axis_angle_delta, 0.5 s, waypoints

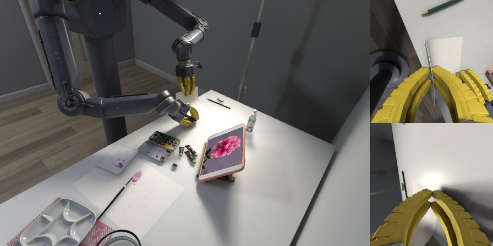R 604 -35 14, 34 69 -64, -29 -58 -76, 0. L 503 77 67, 26 -13 -96, 86 -41 29, 0. Camera 925 -829 637, -34 72 -61, 88 47 6

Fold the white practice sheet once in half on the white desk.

right position: -0.1 0.0 -0.3; rotation: -0.90 -0.01 0.44 0.2; gripper: 0.0
left position: 4.0 -2.0 1.1; rotation: 0.44 0.90 -0.01 18.6; gripper: 0.0
